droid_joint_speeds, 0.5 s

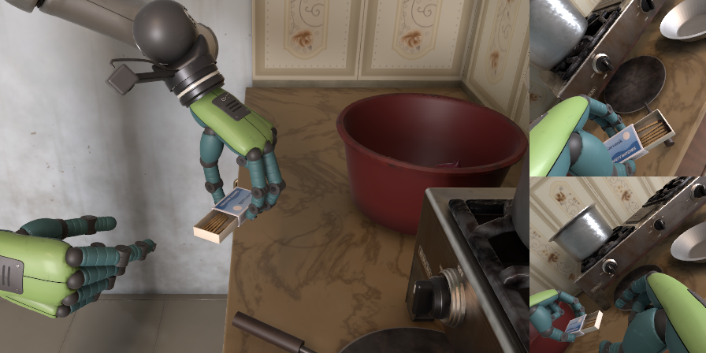R joints 15 21 -36 118 29 -38 80, 492 55 214, 9 96 -26, 100 -10 0, 31, tips 15 15 125, 15 78 126, 6 43 70, -10 41 62, -22 40 57. L joints 44 46 -44 120 34 -90 56, 527 210 187, 2 -2 -100, -100 -9 -2, 35, tips 16 -19 124, 24 -69 126, 6 -70 125, -10 -43 56, -22 -42 51. Camera 865 -236 547, -48 72 -50, 83 56 0

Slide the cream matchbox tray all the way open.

[-0.04, 0.34, 0.13, 0.14, 0.30, 0.09, -0.02, 0.51, 0.000, -0.009, 0.000, 0.000, 0.014, -0.001, 0.000, 0.000, 0.005, 0.000, 0.000, 0.005, 0.001, -0.001, 0.002, -0.11, -0.04, -0.02, -0.42, -0.32, 0.05, 0.39, 0.79, 0.000, 0.000, 0.000, 0.000, 0.000, 0.000, 0.000, 0.000, 0.000, 0.000, 0.000, 0.000, 0.000, 0.000, 0.000]
